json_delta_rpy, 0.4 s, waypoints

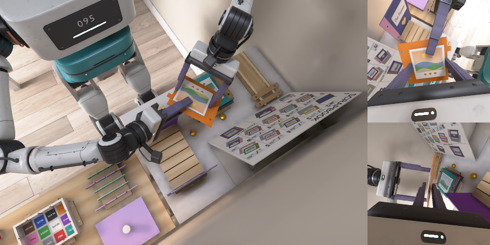R 450 127 217, -11 93 -36, 4 -36 -93, 20. L 436 172 208, 4 -37 -93, -85 -50 16, 107. Base. Camera 664 -62 859, -25 22 -94, 57 82 4

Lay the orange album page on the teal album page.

{"right": {"position": {"x": 2.4, "y": -59.9, "z": 18.2}, "rotation": {"roll": -3.5, "pitch": -6.6, "yaw": 5.9}, "grip": 0.13}, "left": {"position": {"x": -4.5, "y": 20.7, "z": -11.8}, "rotation": {"roll": 1.3, "pitch": 0.8, "yaw": 3.5}, "grip": 0.73}, "base": {"forward": -0.3, "left": 0.0, "turn_left": 0.0}}
